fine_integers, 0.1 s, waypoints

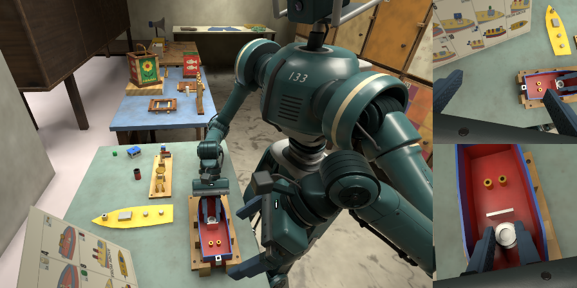R 352 60 846, 18 53 -83, 95 -30 1, 27. L 400 295 1071, 51 -35 -78, -57 -82 0, 110. Base. Camera 556 514 1441, -36 -76 -54, -91 41 2
35165,6047,84648,-21850,-16128,-6875,2673,40041,29503,107075,26691,-8341,9300,11000,0,0,0

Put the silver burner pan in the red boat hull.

35132,6084,84581,-21940,-15986,-6829,3673,40045,29476,107090,26688,-8337,9295,11000,74,31,-1
